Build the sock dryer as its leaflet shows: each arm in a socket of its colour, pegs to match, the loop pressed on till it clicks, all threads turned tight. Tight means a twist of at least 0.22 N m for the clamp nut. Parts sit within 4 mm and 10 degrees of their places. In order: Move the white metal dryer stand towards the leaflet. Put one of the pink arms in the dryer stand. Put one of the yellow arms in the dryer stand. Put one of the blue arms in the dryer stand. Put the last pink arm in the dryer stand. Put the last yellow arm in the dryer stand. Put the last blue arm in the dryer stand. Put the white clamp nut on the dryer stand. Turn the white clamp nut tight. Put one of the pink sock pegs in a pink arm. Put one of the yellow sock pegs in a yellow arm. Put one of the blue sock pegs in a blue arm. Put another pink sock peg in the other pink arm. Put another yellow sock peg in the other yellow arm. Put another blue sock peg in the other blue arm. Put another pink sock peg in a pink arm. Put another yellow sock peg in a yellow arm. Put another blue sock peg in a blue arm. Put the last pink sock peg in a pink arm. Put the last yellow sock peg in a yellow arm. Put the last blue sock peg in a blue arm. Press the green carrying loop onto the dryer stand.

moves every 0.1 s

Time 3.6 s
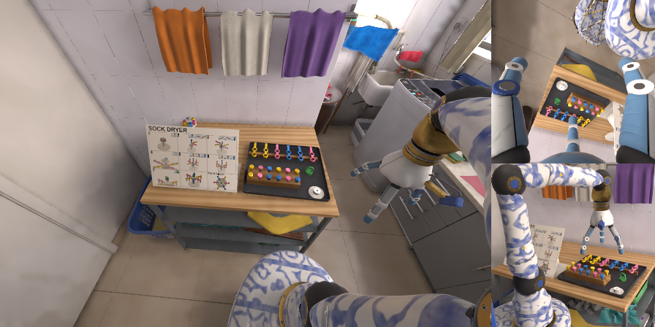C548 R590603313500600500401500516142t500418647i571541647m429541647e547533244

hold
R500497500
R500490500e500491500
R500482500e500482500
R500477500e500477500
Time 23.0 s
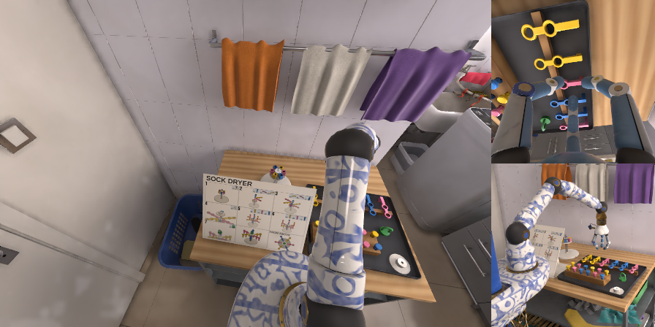C548 R613673371499600500582501557035t500474646i522513646m478513646e560571323

R521515493500552500500t500498500e502520511
R518516494500546500500i501500500m499501500
R516515494500538500500
R510514496500526499500
R505512498500514499500
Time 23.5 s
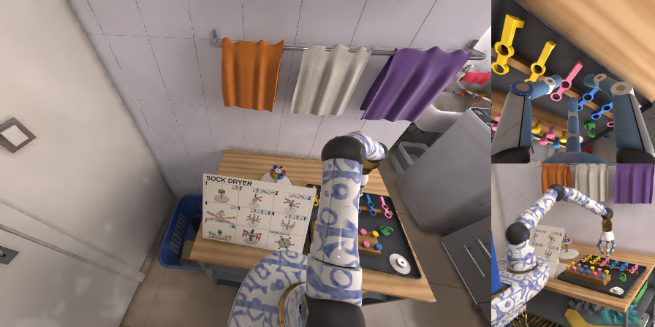C548 R621681369500600500599500486041t500472646i524514647m475514646e562580328

R502508499500506500500
R501504500
R500502500
hold
hold
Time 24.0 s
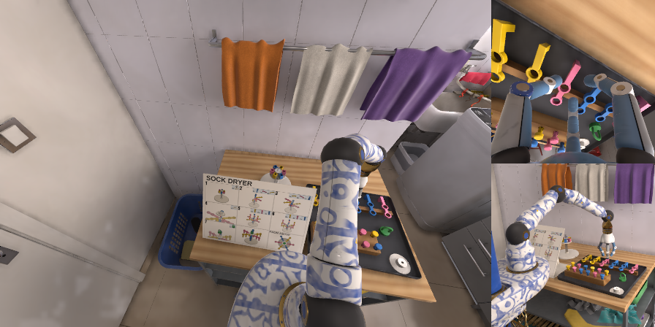C548 R622683368500600500598500480041t500472646i524514647m475514646e563582328

hold
R501504500
R501509499501499500500
R501515499
R500517500500499499500
R500515500
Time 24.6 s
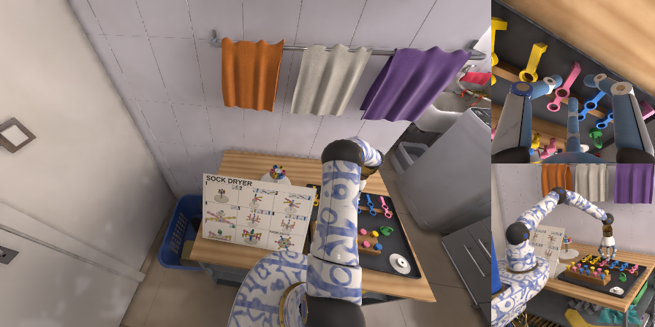C548 R622689368500600500598500482041t500472646i524514647m475514646e564584329

R500509500
R500504500
hold
hold
Rt500503500i498499500m502499500
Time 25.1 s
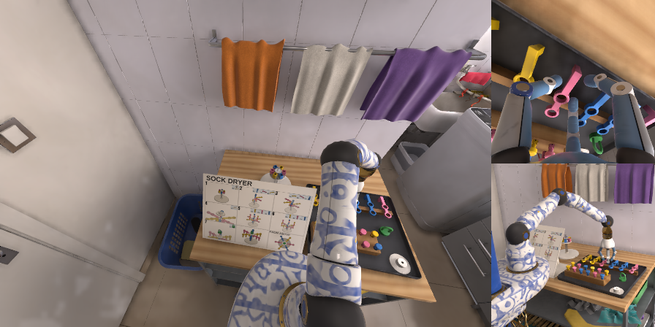C548 R622692368500600500598500482041t500472646i524514647m475514646e564586330

Rt500505500i496497500m504498500
hold
Rt500505500i496497500m504498500
Rt500505500i495498500m504498500
Rt500505500i495498500m504498500
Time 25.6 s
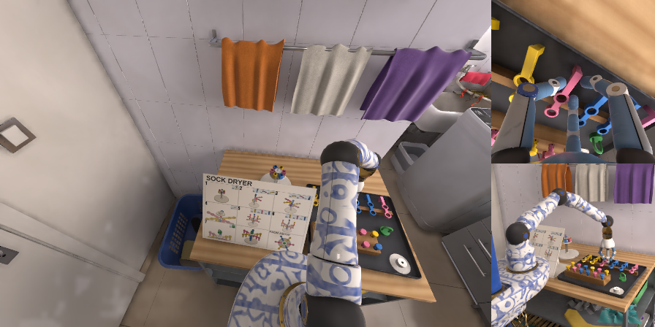C548 R622692368500600500598500482027t500480647i518510647m481511647e564586330

Rt500505500i495498500m504497500
Rt500505500i495497500m504497500
Rt500499500i495497500m504497500
Rt500499500i495496500m504497500
Ri494496499m504497500
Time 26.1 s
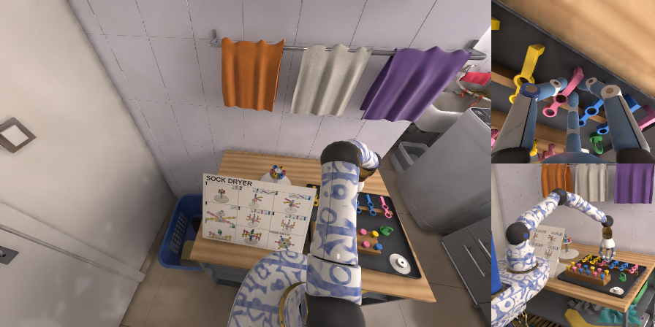C548 R622691368500600500598500482018t500481647i512508648m486508647e564586330

Ri494496499m505497500
Ri494496499m505497500
Ri495496499m505497499
Ri495496499m505497499
Rt500503499i498498499m502499499
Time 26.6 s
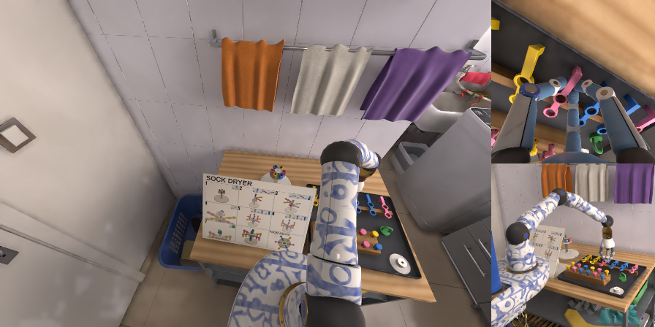C548 R622691368500600500598500482010t500480647i507505648m492505647e564586330

Rt500509496i492494494m507496495
Rt500515493i485490489m513492491
R500499500t500518491i482488486m517489488
R500496500t500517492i483488488
R500491500i484488488m515490489
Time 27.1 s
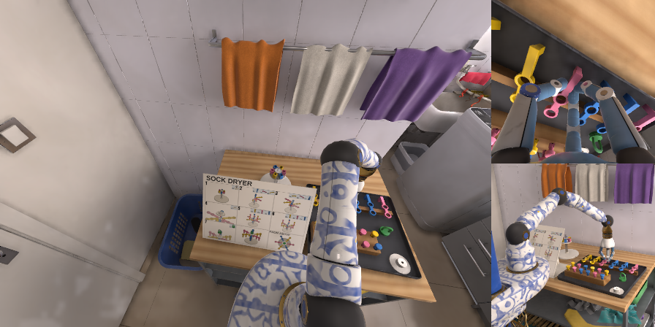C548 R622691368500600500598500482006t500482646i505505646m494504645e564585330

R500482499
R500474499
R501470500
R501469500
R500476500e495490496
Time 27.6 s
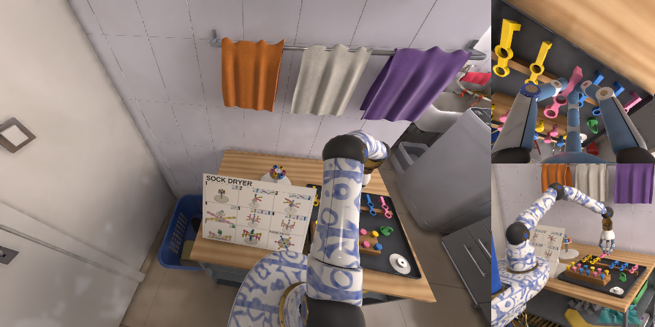C548 R622677368501600500598499482006t500482646i505505646m494504645e562578327

R500485500m514489490e496495499
R500493500e498498500
hold
hold
Ri485487488
R499499501500499500500
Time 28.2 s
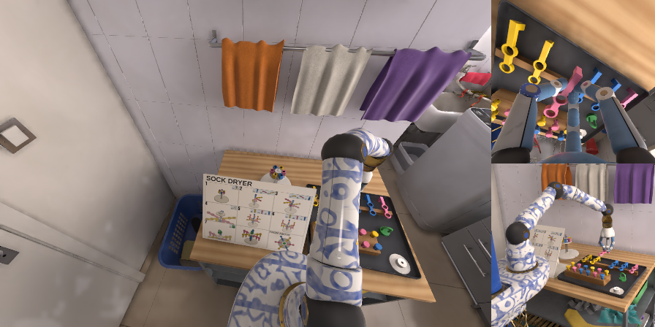C548 R622674368501600500598500482006t500482647i505505646m494504645e561577326

R495497501500493500500
R489495502500484500500
R479491505500470500500
R471487507501457500500
R465485508501449500500
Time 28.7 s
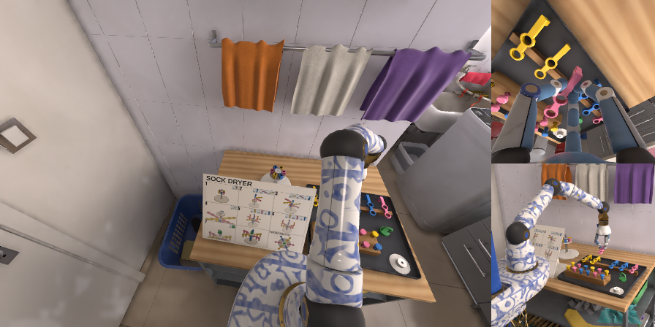C549 R614671370500600501597499523006t500482647i505504646m494504645e558571323

R463484508500446499500
R463485508500445499500i486487488m513488490e486481487
R463485508500445499500
R463485508500445499500
R464485509500446499500
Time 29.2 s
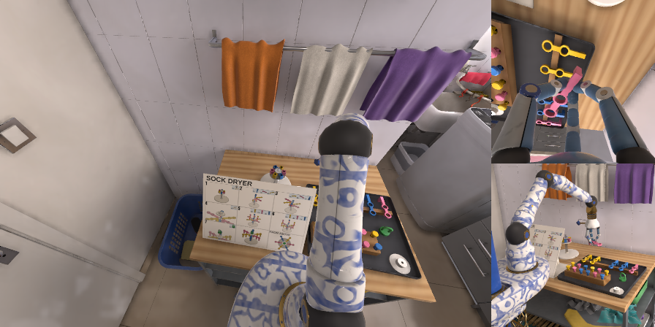C548 R595663374501600502533498594006t500482647i505504646m493504645e551560316

R464486509500445499500
R463487508500445499500
R463487508500446498500
R463488508500446498500t500517491i487486489e493492491
R463489509500445498500e493493493
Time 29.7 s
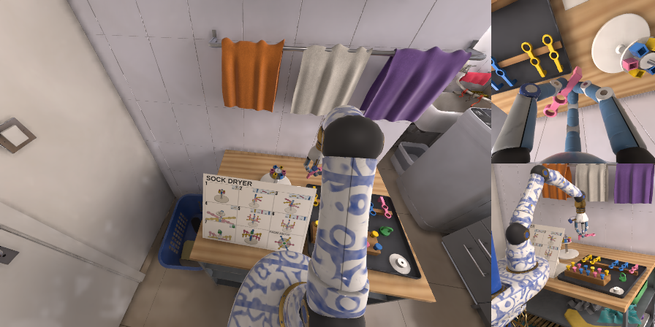C548 R575656379502600503439498579006t500481647i505504646m493504645e548554310

R463489509500445498500e495494494
R464489508500446498500e497495494
R464491508500446498500m512488491e498497495
R463492508501445498500e498498497
R463493509501445498500e498499499
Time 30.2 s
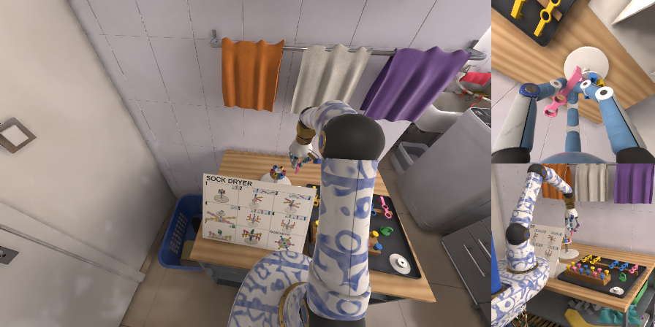C548 R556651383502600505400502490006t500481647i505504646m494503645e546552307

R463495509501445498500e497501502
R464497508500446497500e497503504
R464501508500446497500
R464505508501447497500
R468513508501453498500
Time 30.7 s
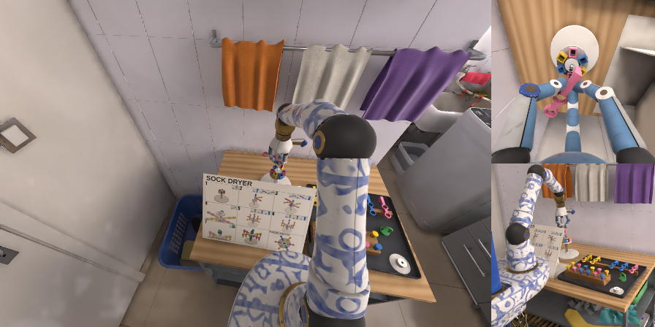C548 R536651388501600506454506411006t500481647i505503646m494503645e545554310

R475520506501463498500
R486521503501477499500
R494517501501490500500t500518491i488487490m511489491
R499511500500498500500
R500505500
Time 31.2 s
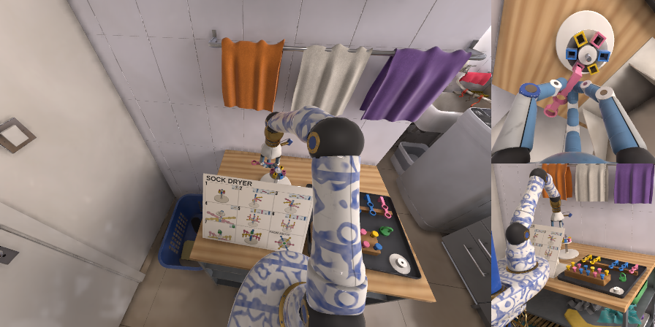C548 R529660390501600507490507401006t500481647i505504646m494503645e545558315

hold
hold
hold
hold
R500503498501500500500
R499505497502501500500
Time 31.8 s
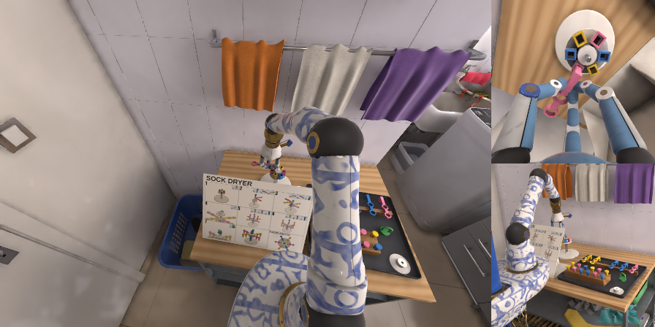C548 R529661389501600508490508401006t500481647i505504646m494503645e545558314

R499504498
R500503500t500519491m510488492
R500503501
R500504500
hold
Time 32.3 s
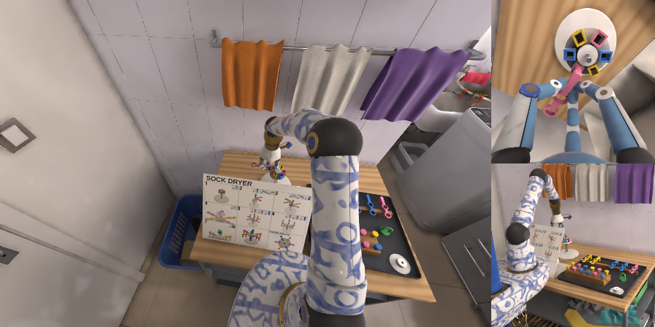C548 R529663389501600509489509401006t500481647i505504646m493503645e544558315

hold
Rt500519490i489487491
hold
hold
R500502500
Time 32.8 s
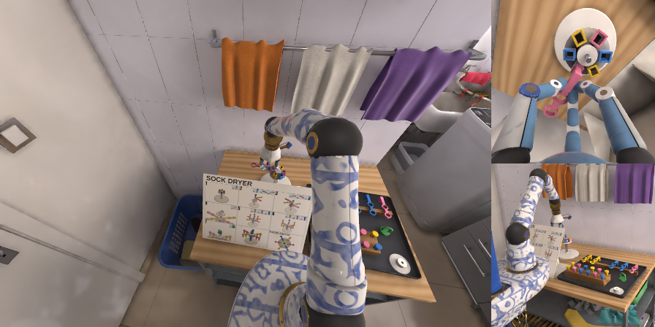C548 R529663389501600509489509401006t500481647i505504646m493503645e544558315

R500505500
R500508500
R500509500
R500507500
R500504500t500515493i491491493m508492494
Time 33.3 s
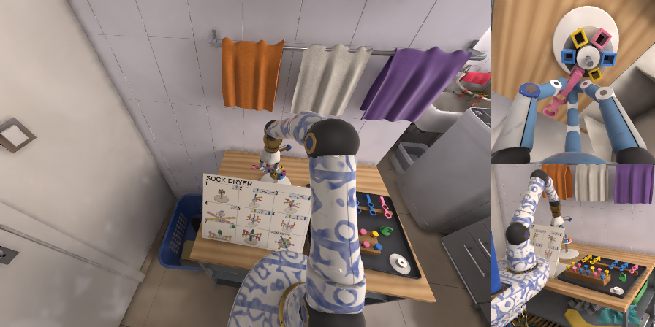C548 R529667389501600509489509401006t500481647i505504646m493503645e544560316

Rt500505498i497496498m502497498
Rt500499500i501500500m499500500
R500500500t500499500i501500500m499500500
Rt500499500i502501500m499501500
Rt500498500i502501500m498501500
Rt500495500i507503500m493504500
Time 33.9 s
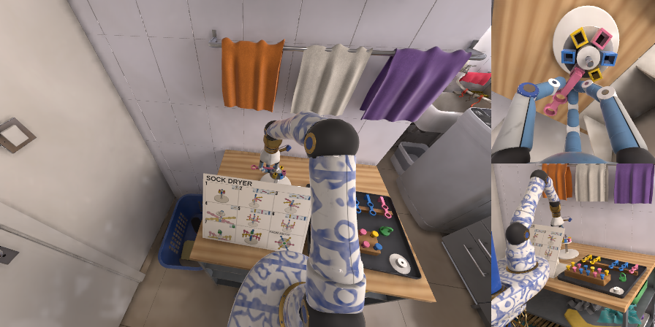C548 R529667389501600509489509401011t500478647i507505646m492505646e544560316

Rt500493499i515507500m487507500
Rt500496499m490506500
Rt500500499i512506501m494504501
Rt500503500i503502500
Rt500504501
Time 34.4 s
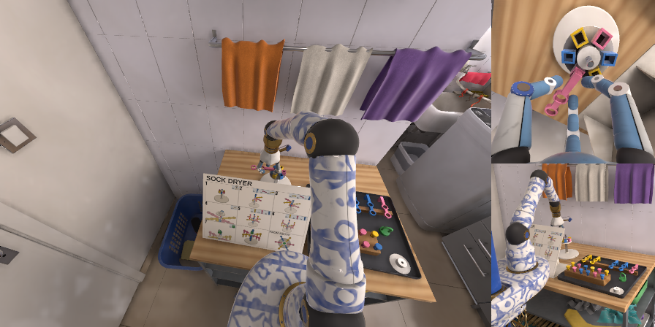C548 R529667389501600509489509401033t500474646i521512646m481511646e544560316

Rt500503500
Rt500502500i500500501
hold
R501499500i500500501
R501491500i500500501
R502482499500504501500
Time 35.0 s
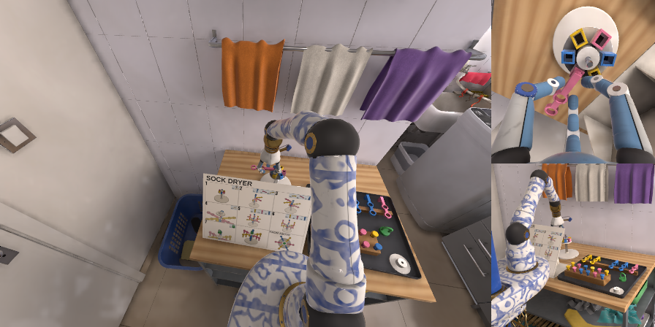C549 R529666389501600509489509401030t500477647i520512647m480512647e544560316

R511473497500520502500
R521471495499537503500t500497500i502501499m497501500
R527479494499548504500t500494500i504503499m495503500
R530489493499553504500t500495500e497492491
R531497493499555504500i503502500e497495495
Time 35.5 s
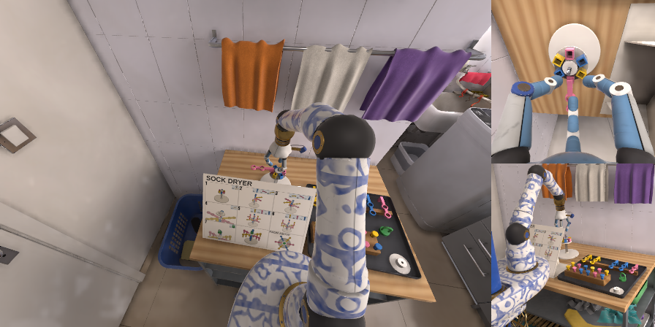C548 R540655386501600508430506429039t500472647i523514646m477514647e545553309

R531501493499555504500e498497497
R532504493499555504500
R531506493499556504500
R530507493499556503500
R531508493498555503500
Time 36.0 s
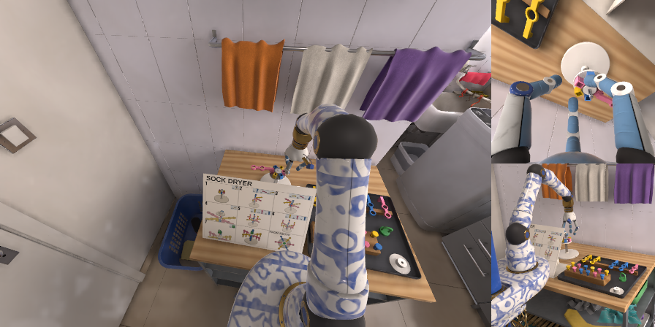C548 R556657383500600506403499523041t500472647i524514646m475514647e545553309

R531510493498555503500
R531511493499555503500
R531511493499555502500e497508508
R532511493499556502500e497510510
R531512494499556502500e499511511
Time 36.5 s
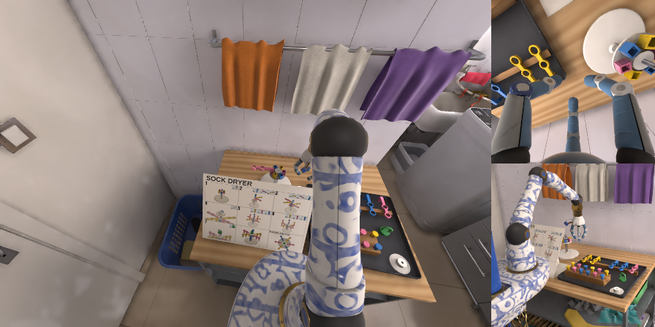C548 R573662379500600504468497595041t500472647i524514646m475515647e545557313

R531514493499556502500e501512512
R531514493499555502500e502513512
R531514493499555501500e503515513
R531515493499555501500e503517514
R531516493499556501500
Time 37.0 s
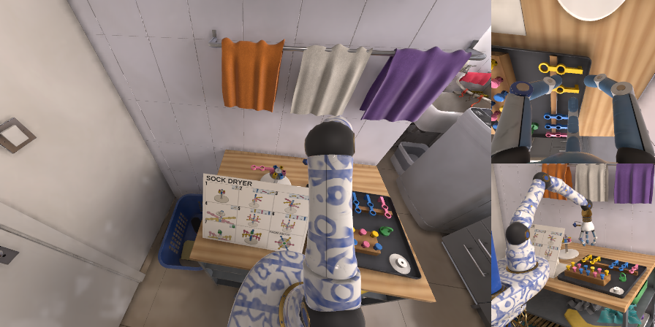C548 R589670376500600501564499577041t500472647i524514646m475515647e546565320

R531518493499556501500
R531518493499554501500
R527518494499548500500
R523517495500541500500
R516515496500528499500
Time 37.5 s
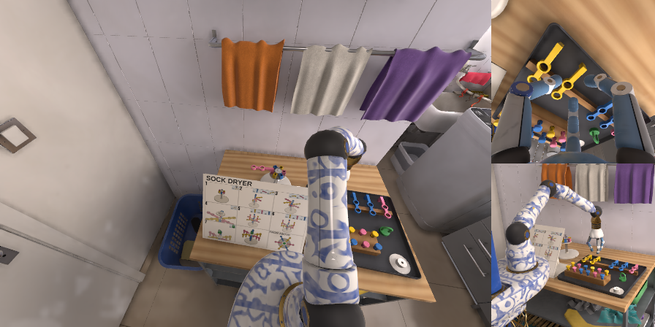C548 R604680372499600500600501496041t500472647i524514646m475515647e550575327

R509513498500516499500
R504509499500507500500
R501504500
R500501500
hold
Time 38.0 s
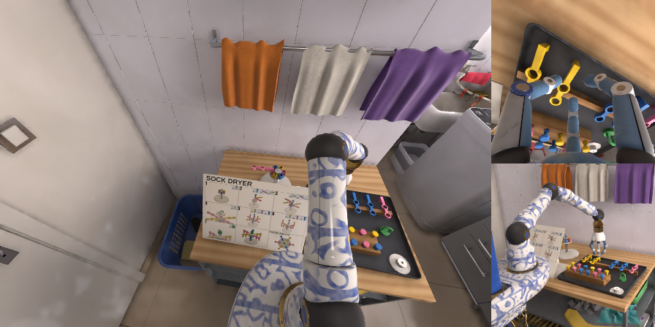C548 R606684372500600500598500481041t500472647i524514646m475515647e552579329

hold
hold
R500504499
R500510499e498507503
R500515499
R500517500500499499500
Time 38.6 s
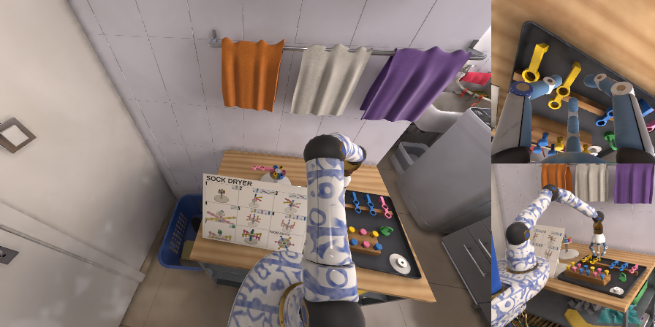C548 R606687371500600500598500481041t500472647i524514646m475515647e552581330

R501514499
R500509500
R500504500
hold
hold
Rt500503500i498499500m502498500
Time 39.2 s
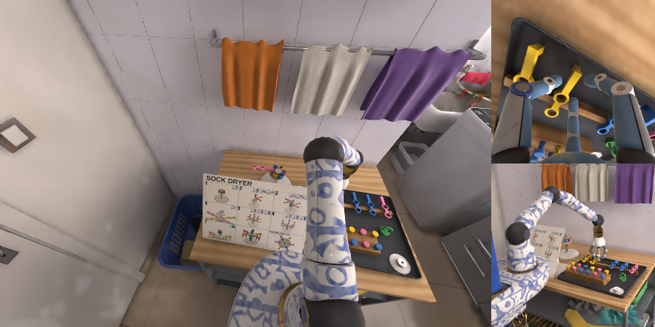C548 R607692371500600500598500482041t500472647i524514646m475515647e552583331

Rt500505500i496498500m504497500
Rt500505500m504497500
Rt500505500i496497500m505498500
Rt500505500i496497500m505498500
Rt500505500i496497500m505498500
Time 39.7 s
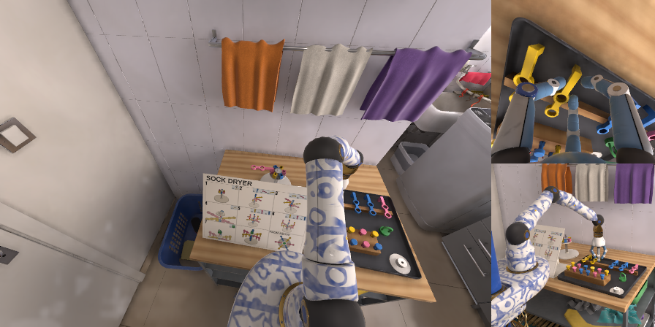C548 R607691371500600500598500482028t500479647i519511646m481511647e552583331

Rt500505500i496498500m505497500
Rt500505500i496498500m504497500
Rt500500499i496498500m505497500
Rt500499500i495497500m505497500
Ri495496500m505496500
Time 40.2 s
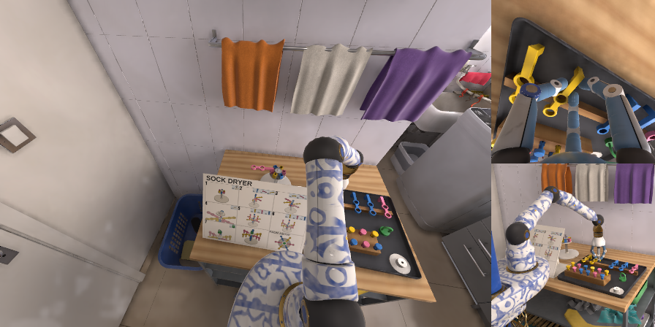C548 R607691371500600500598500482018t500481647i514509647m487508647e552583331

Ri495496500m505496500
Ri495496499m505496499
Ri494496499m502499499
Ri494496499
Ri495496499
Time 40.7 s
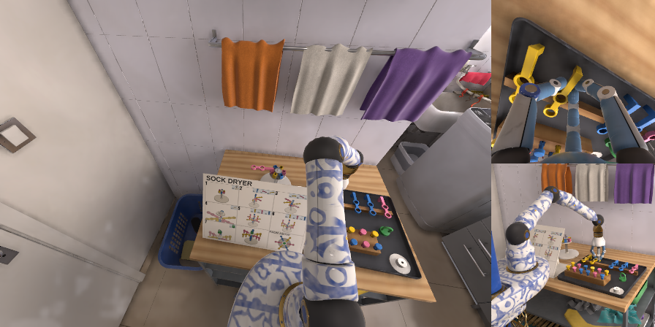C548 R607691371500600500598500482011t500480647i508506647m492505647e552583331

Rt500505498i496497497m504497498
Rt500511495i490493492m511493493
Rt500516492i483489487m517489488
Rt500517492i482488487m518489488
Ri483489488
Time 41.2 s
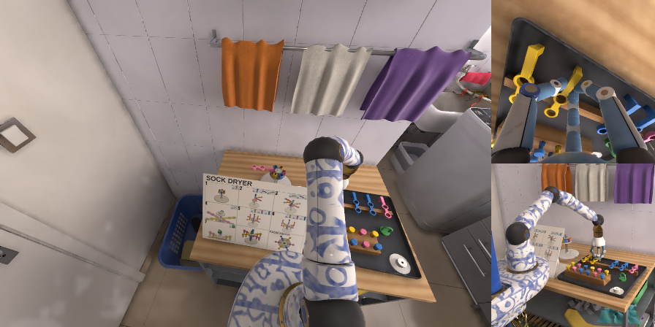C548 R607692371500600500598500482006t500481646i506504646m494504645e552583331

R500496500
R500491500
R500482500
R500475500
R500470499
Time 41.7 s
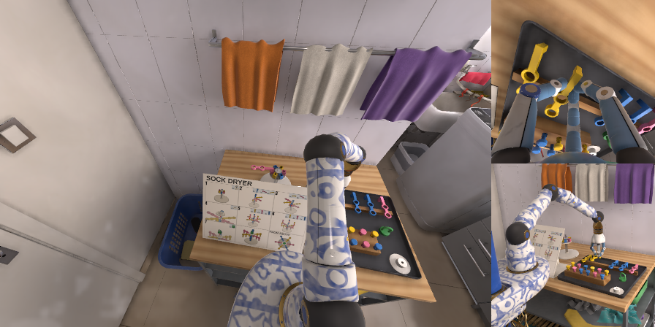C548 R607685371501600500598500482006t500482647i506504646m494504646e551579329

R500469499
R500476500
R500485500
R500493500
hold
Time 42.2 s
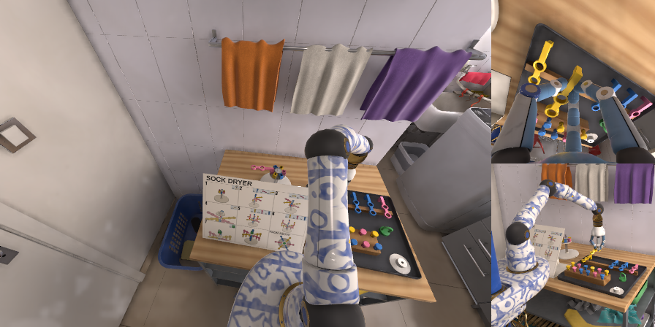C548 R607674371501600500598500482006t500482647i506504646m494504646e550574326

hold
R500500500
R498499500i484489488
R491496501500502501500
R481492502500504501500
R463485503500507501500e472488493
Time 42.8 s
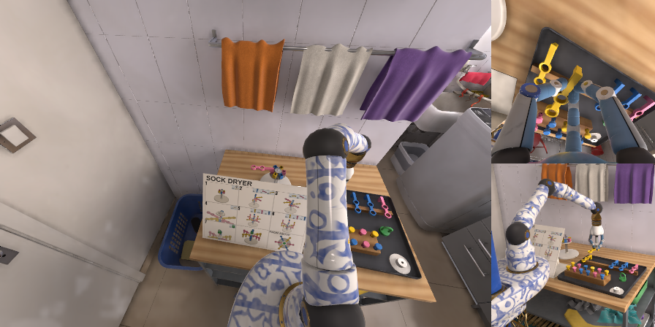C548 R603673372500600500598500479006t500482647i506504646m495504646e547572325

R448479505500510501500e462483488
R438477506500511502500e459482484
R436477506500512502500e460483481
R435478506500512503500e462486480
R433479506500512503500i485489489m516489488
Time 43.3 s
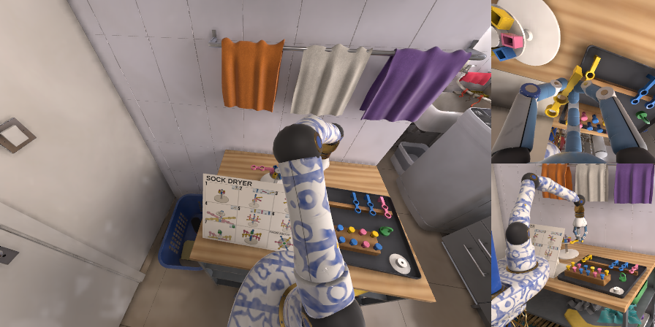C548 R571661375497600502592503460006t500482647i506504646m495504646e527563316

R433482507499513503500
R434486506499513503500
R440493506500511502500
R450501505500509502500
R468510503499506502500e484508498
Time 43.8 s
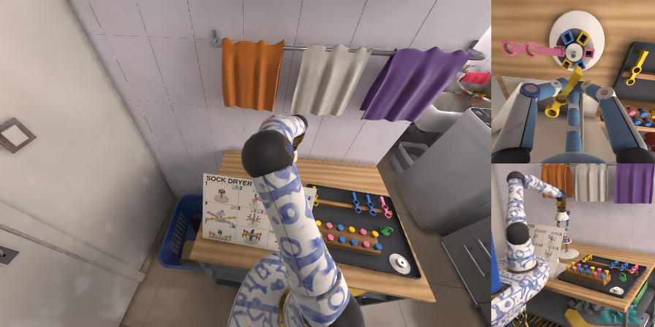C548 R539656378494600503581506442006t500482647i506504646m495504646e512561308

R485514501
R496511501500501501500
R500505500
hold
hold
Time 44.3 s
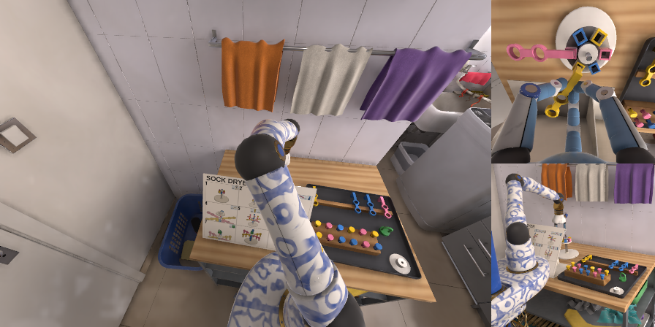C548 R535660378493600502579507439006t500482647i506504646m495504646e509564309

hold
hold
hold
R501500500
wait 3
R500500500500500499500t501517492i486489490
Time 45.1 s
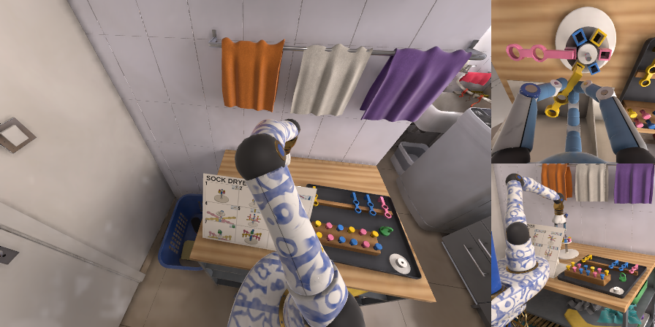C548 R535660378493600503579507439006t500482647i506504646m495504646e509564309

R501501499500500498500
R501502499
R500503499
R500504500
R500504500
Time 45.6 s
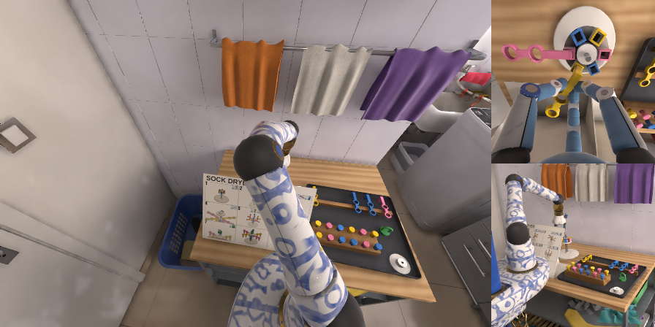C548 R536662378495600503579506439006t500482647i506504646m495504646e509564309

hold
hold
hold
R500502500
R500505500
R500509500
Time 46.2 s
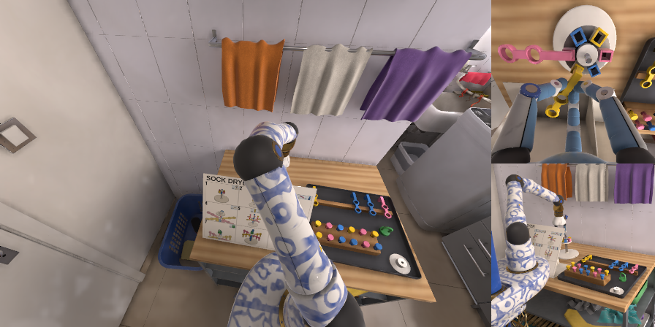C548 R536664378495600503579506439006t500482647i506504646m495504646e509565309

R500510500
R500508500
R500505499t501513494i489491493m512491491
Rt500504498i496497498m504497497
R500501500t500499500i501500500m499500500
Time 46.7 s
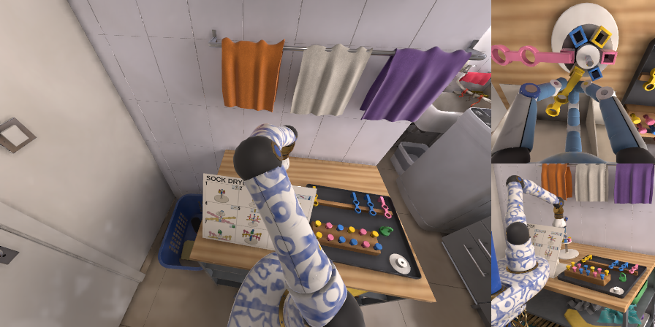C548 R536667378495600503579506439007t500481647i507505646m494505646e508566310

Rt500499500i501501500m499501500
Rt500499500i502501500m499501500
Rt500498500i502501500m498501500
Rt500495500i507503500m493503500
Rt500492499i514507499m487507500
Rt500495500i511505500m489505501
